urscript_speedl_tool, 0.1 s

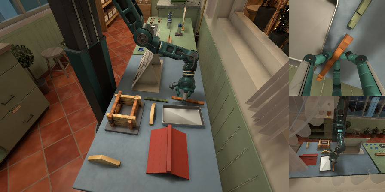R 218 618 586, 1 100 1, 20 -1 98, 21, tips 0 -22 153, 15 9 152, -14 8 152. Base. Camera 666, -2 71 70, 100 3 0

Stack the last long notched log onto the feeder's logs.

speedl(in_tool([0.054, -0.059, -0.137, -0.25, -0.47, 1.15]), a=5)
rq_move(245)
set_thumb([0.000, 0.000, 0.000])
set_index([0.011, -0.002, 0.004])
set_middle([0.000, 0.000, 0.000])
set_base([0.000, 0.000, 0.00])
